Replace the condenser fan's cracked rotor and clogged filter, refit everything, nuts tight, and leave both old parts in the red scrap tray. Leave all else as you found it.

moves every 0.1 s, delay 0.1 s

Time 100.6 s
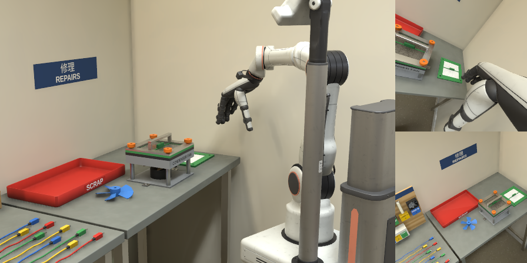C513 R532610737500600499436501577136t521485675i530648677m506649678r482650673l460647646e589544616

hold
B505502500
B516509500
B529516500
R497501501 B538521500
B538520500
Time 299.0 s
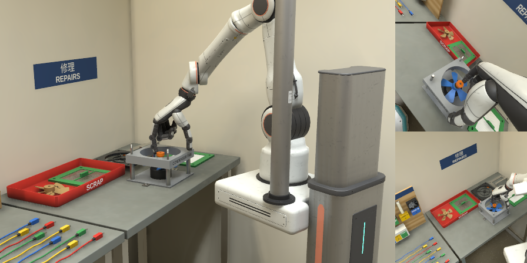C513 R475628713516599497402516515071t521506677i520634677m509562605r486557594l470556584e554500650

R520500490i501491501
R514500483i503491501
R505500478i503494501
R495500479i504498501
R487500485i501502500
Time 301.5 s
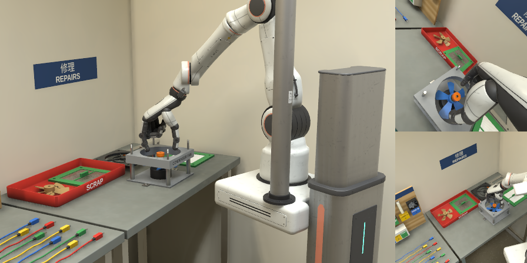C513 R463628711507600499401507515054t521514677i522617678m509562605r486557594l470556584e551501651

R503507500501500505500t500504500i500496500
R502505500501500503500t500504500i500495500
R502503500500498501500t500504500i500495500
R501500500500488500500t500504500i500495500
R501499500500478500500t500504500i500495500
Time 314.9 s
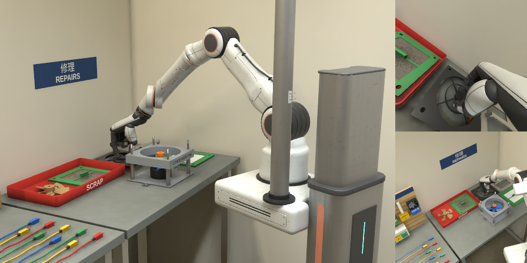C513 R421650757497600502410496544013t521541677i522590679m509562605r486557594l470555584e517530684

R502489500t501510497i501490497m500500496r500501496l500501497
R502480499t501514496i502484495r500500496l501500496
R502472499m500500495r500500496l501501496
R501462499t501507498m500500495r500500496l501501496
R501453500t500504499i500497500r500500496
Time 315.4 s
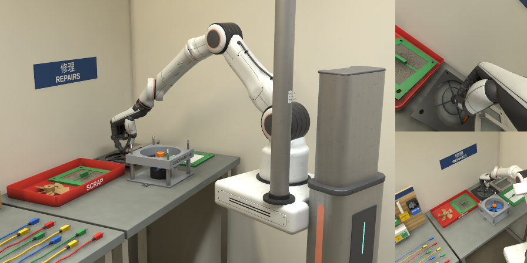C513 R421638757496600502410496544000t522555673i524575674m509562600r486557589l470557580e520525681

R502448499t499494503i498508504m500500506r500500505l500499505
R504447497t499495503i499508504
R507446493t499497503i499504503
R508459491t500503501i500498501
R505481495t500505500i500496500
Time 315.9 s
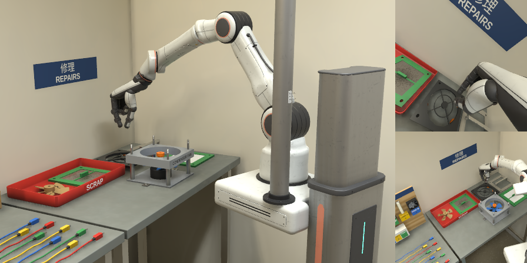C513 R423611755496600502411495544000t521552677i523581678m509562605r486557594l470555584e528515673

Rt500506500i501494500
Rt500505500i501495500
Rt500504500i501495500
Rt500503499i500495499
Rm500500499
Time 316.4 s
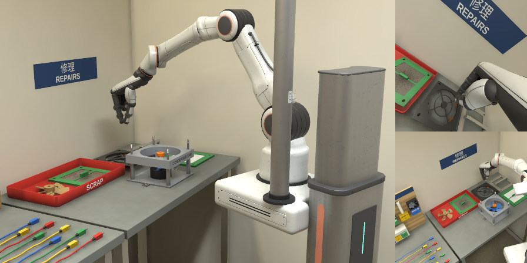C513 R423610755496600502410496544000t521557677i523575679m509562605r486557594l470556585e528516673

R501500500t500492500i499507500
R500505501t500479500i498526501m499500500
R500516501t500473500i498530500m500500501
R499529501i499522499
R499539502
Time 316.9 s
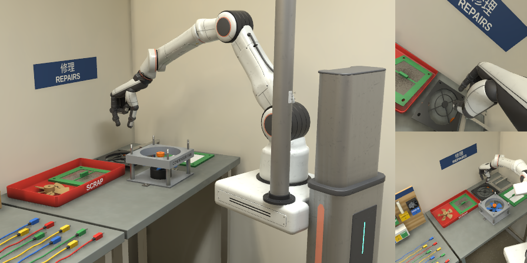C513 R423618755497600502410496544029t521532677i522602679m509562606r486557594l470556585e526518675

R498545503
R498547504
R499543503
R500534502
R500522501
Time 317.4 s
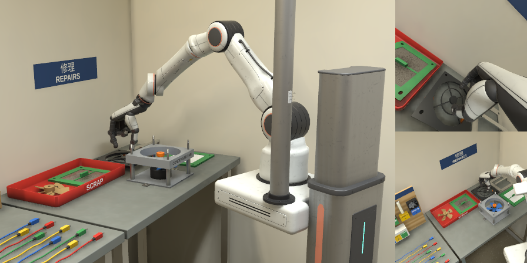C513 R421641757497600501410497544033t521529677i522604678m509562606r486557594l470556585e519526682

R500510500
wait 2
R501498500
hold
R501501500t500505500i499496500
R502506501t500506500i499495500
